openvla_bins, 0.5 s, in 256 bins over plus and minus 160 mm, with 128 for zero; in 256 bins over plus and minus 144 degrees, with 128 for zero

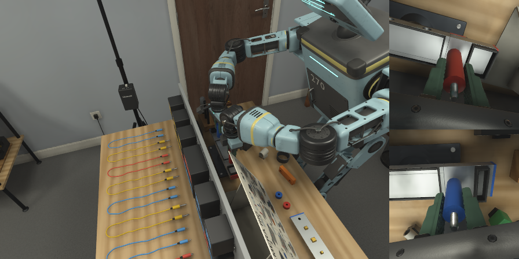R 117 -5 1181, 10 73 68, -42 -59 69, 24. L 158 104 1057, 9 73 68, 27 64 -72, 24. Base. Camera 937, -9 -73 -68

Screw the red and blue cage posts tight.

128 128 128 133 169 166 45 128 128 128 133 168 166 45 128 128 128
